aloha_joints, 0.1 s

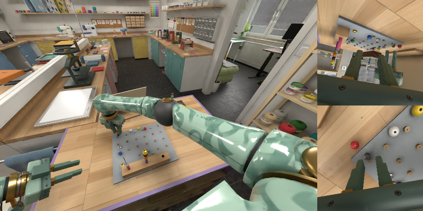R joints 80 -8 -86 40 106 -99 -65, 560 23 51, -1 0 -100, -58 -81 1, 23. L joints 93 71 -118 119 -52 25 100, 406 182 111, 21 -79 -57, 97 25 0, 30. Torso joints 357. Base. Head -25 41. Camera 136 -36 552, 69 -32 -65, -43 -90 0
[1.619, 1.241, -2.060, 2.068, -0.902, 0.439, 1.737, 0.28, 1.403, -0.137, -1.500, 0.698, 1.854, -1.733, -1.143, 0.21, 0.357, 0.000, 0.000, 0.000, -0.440, 0.708]

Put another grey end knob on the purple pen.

[1.618, 1.242, -2.059, 2.068, -0.901, 0.440, 1.736, 0.28, 1.398, -0.146, -1.500, 0.678, 1.846, -1.722, -1.157, 0.21, 0.357, 0.000, 0.000, 0.000, -0.439, 0.708]
